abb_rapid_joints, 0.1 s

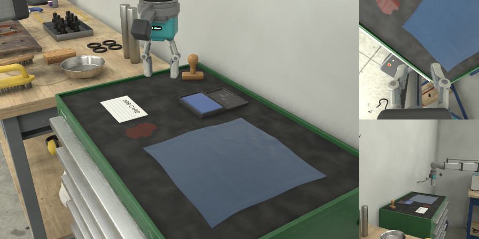R joints 66 143 143 0 -90 -24, 357 -702 191, 0 0 -100, -67 -75 0, 35. Torso joints 846. Camera -209 -405 448, 75 -44 -49, -51 -86 -1
MoveAbsJ [66.3,143.1,143.1,-0.3,-90.0,-24.5], vmax, fine, tool0;
g_MoveTo 34.8;
Set_torso [845.9];

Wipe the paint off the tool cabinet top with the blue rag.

Set_torso [818.7];
